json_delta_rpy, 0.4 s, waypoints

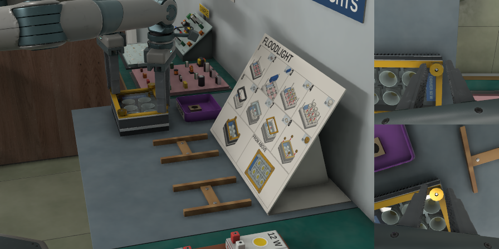R 663 112 76, 0 0 -100, 8 -100 0, 35. L 477 204 77, 0 0 -100, -62 78 0, 35. Base. Camera 1112 -1188 657, -26 87 -42, 96 27 -2

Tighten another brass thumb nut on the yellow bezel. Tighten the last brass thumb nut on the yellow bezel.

{"right": {"position": {"x": 0.2, "y": 0.1, "z": 0.4}, "rotation": {"roll": 0.0, "pitch": 0.1, "yaw": 61.4}}, "left": {"position": {"x": 0.0, "y": -0.1, "z": -0.5}, "rotation": {"roll": 0.0, "pitch": 0.1, "yaw": 61.4}}}
